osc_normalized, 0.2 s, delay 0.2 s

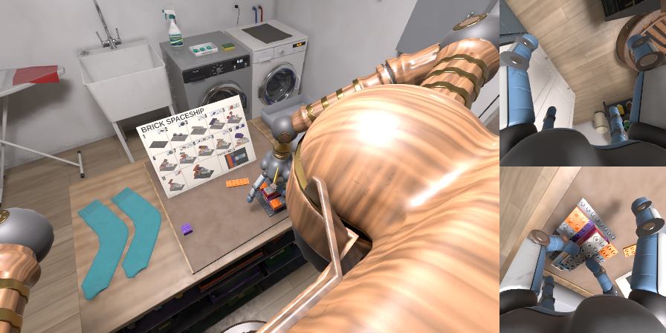R 351 -533 948, 0 0 -100, 94 -35 0, 25, tips 0 -22 163, 116 0 177, 0 22 163, -120 0 176. L 554 476 1067, 0 0 -100, 0 -100 0, 195, tips 0 110 179, 110 0 179, 0 -110 179, -110 0 179. Base. Head -50 48. Camera 86 -63 1665, 43 -50 -75, -76 -65 0

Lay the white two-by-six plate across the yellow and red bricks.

[-0.001, 0.000, 0.004, 0.000, 0.000, 0.000, 0.74, 0.000, -0.085, 0.057, 0.000, 0.000, 0.000, 0.000, 0.122, 0.085, 0.000, 0.000, 0.000, 0.000, 0.000, 0.000, 0.000, 0.000, 0.000, -1.00, 0.000, 0.000, 0.000, 0.000, 0.000, 0.000, 0.000, 0.000, 0.000, 0.000, 0.000, 0.000, 0.000, 0.000, 0.000, 0.000, 0.000]
